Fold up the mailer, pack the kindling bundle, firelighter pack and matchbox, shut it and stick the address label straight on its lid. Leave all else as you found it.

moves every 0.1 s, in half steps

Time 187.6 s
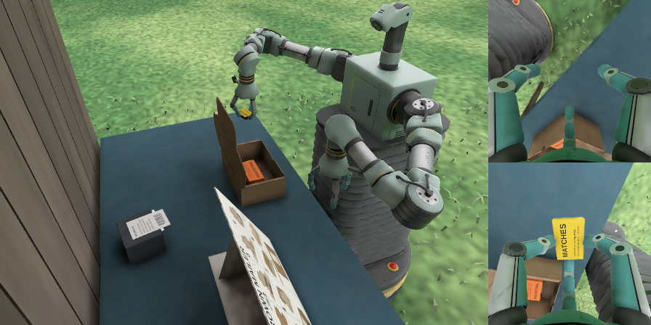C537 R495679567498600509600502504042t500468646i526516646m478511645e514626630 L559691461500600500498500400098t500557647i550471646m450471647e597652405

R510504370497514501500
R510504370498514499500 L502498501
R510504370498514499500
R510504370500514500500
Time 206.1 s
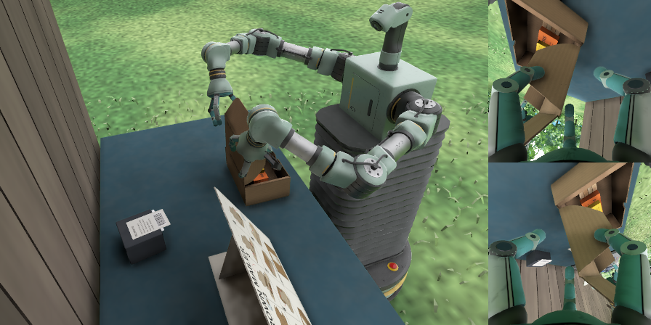C537 R475663528512584448573456447085t500450647i544525647m456525647e510621616 L493663471479584550471543415085t500550646i544474647m457475647e567643424

R534506483507462514500 L520506527486540507500
R538514494505474509500 L528514524489528504500
R544522501504482506500 L536524521494518504500
R543530507503488504500i499502499 L540530519496510503500i499499500
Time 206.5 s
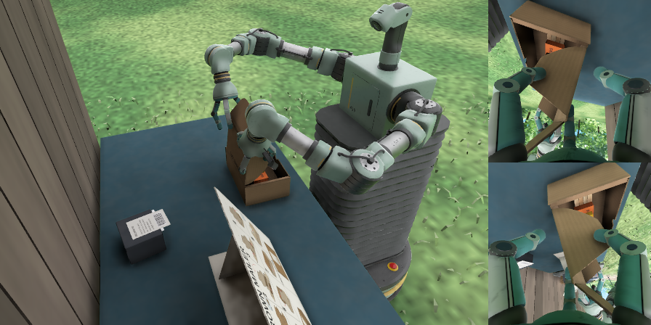C537 R482666526516587454585464461085t500450647i543525647m456525647e510621614 L498666475487587547452536420083t500550646i542475647m456475647e567641425

R542536509501494503500 L539536516497506501500i500498500
R537540511 L536538512
R532540511 L531540510501500498500
R521526507500502500500i499500500 L521528507i500499500
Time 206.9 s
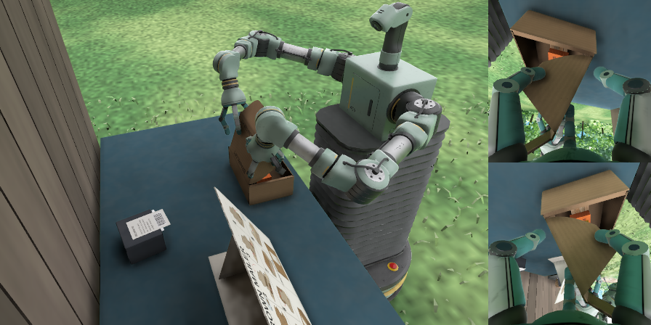C537 R488673528516588454586465463086t500450647i544526646m455525647e510624618 L504673477488588546450535421085t500550646i543474647m456475647e570647422

R512512503m502500500
Ri499500501
Rm503500500
Ri499500501 Li500500499
